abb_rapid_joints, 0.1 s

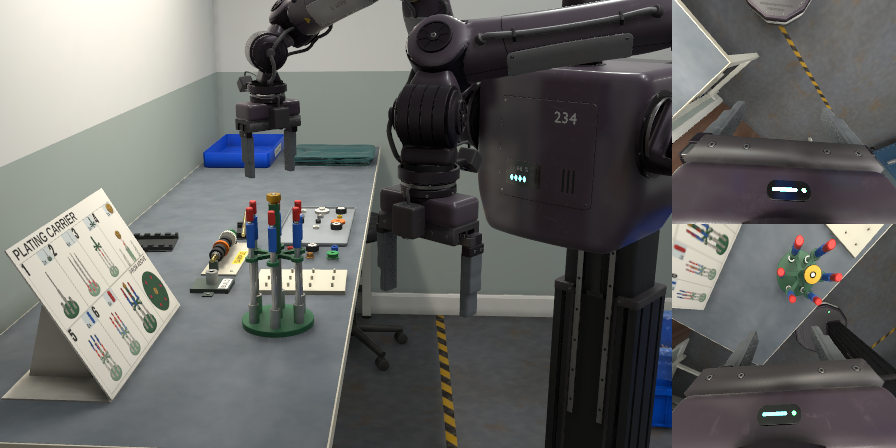R joints 146 -13 100 123 58 46 67, 284 -477 347, 0 -1 -100, -99 10 0, 76. L joints 129 17 -118 90 -75 37 158, 506 77 315, 0 0 -100, 0 100 0, 110. Torso joints 732. Base. Camera 1198 642 659, -67 -69 -28, -72 70 -1
T_ROB_R: MoveAbsJ [146.0,-13.0,99.9,122.6,57.7,46.4,67.0], vmax, fine, tool0;
T_ROB_R: g_MoveTo 76.3;
T_ROB_L: MoveAbsJ [129.1,16.8,-118.1,89.7,-75.4,37.2,158.3], vmax, fine, tool0;
T_ROB_L: g_MoveTo 110.0;
Set_torso [732.3];
Set_base [0.0,0.0,0.0];

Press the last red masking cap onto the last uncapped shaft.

Stop;
